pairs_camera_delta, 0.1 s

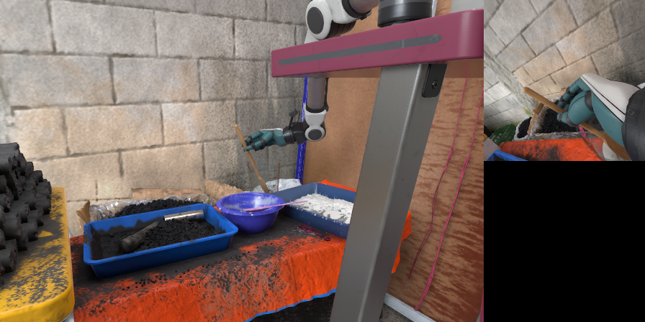R 19 -49 1163, -83 49 -25, -41 -24 88, 6, tips 15 35 124, 24 56 125, 6 56 126, -10 43 56. Camera 392, -3 -98 -20

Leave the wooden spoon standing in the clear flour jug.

position x=-3 y=+13 z=+1 rotation rx=+1.3 ry=+0.6 rz=-2.0 grip=-6 thumb thumb_x=+1 thumb_y=+21 thumb_z=-8 index index_x=-2 index_y=-9 index_z=-4 middle middle_x=-1 middle_y=-10 middle_z=-5 ring ring_x=+0 ring_y=+0 ring_z=+0
